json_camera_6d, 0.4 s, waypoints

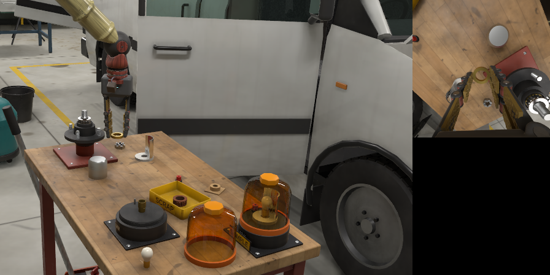R -285 -23 1721, -6 93 35, -100 -6 -1, 37. Camera 723, 7 -93 -35
{"arm": {"position": [-0.285, -0.023, 1.721], "rotation": [-0.011, 0.352, -0.936, -0.998, -0.055, -0.009], "gripper": 0.037}}

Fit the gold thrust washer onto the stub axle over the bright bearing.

{"arm": {"position": [-0.371, -0.115, 1.738], "rotation": [-0.011, 0.350, -0.937, -0.998, -0.062, -0.012], "gripper": 0.028}}
